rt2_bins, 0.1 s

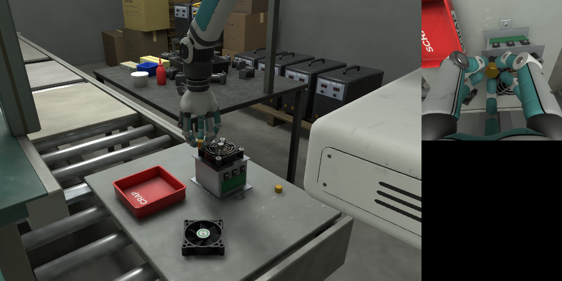R 678 -100 146, 0 -1 -100, -90 -44 1, 29, tips 0 -22 147, 22 -7 147, 13 19 147, -13 18 146, -21 -7 147. Base. Camera 28 452 566, 66 -60 -44, -68 -73 -1

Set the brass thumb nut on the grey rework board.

0 128 128 128 128 127 130 219 128 130 128 126 129 128 127 126 128 129 126 128 130 129 128 128 128 128
